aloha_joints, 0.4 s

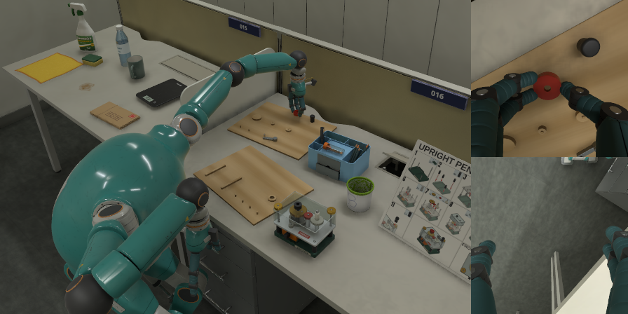R joints 136 101 -67 132 125 -102 -23, 343 -265 225, 0 0 -100, 0 100 0, 126, tips 0 -75 146, 12 74 147, -12 74 147. L joints 81 106 -79 44 -58 80 -98, 375 768 49, 0 1 -100, 58 -82 -1, 25, tips 0 21 145, 12 -22 146, -12 -21 146. Torso joints 317. Base. Camera 731 -1062 1196, -27 76 -59, 96 28 -7
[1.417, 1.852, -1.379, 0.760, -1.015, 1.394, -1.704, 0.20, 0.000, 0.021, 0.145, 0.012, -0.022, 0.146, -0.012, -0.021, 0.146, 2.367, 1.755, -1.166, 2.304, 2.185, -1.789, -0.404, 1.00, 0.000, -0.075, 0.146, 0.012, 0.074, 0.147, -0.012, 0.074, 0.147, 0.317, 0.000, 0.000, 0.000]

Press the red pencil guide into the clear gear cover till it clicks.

[1.467, 2.039, -1.258, 1.238, -1.128, 1.401, -1.442, 0.08, 0.000, 0.011, 0.142, 0.012, -0.014, 0.145, -0.012, -0.013, 0.145, 2.367, 1.755, -1.166, 2.304, 2.185, -1.789, -0.404, 1.00, 0.000, -0.075, 0.146, 0.012, 0.074, 0.147, -0.012, 0.074, 0.147, 0.317, 0.000, 0.000, 0.000]
